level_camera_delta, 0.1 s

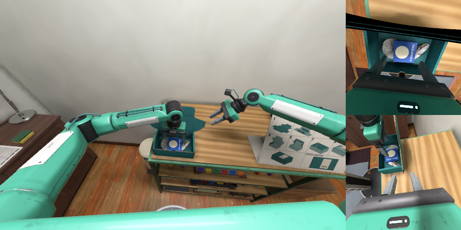R 212 456 419, -67 74 6, 9 0 100, 40. L 6 545 363, 1 100 1, 99 0 -15, 91. Base. Camera 662, 0 71 71, 100 0 0

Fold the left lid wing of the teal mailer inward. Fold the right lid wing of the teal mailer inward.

R500500500 L471465478501532498499 B500500500
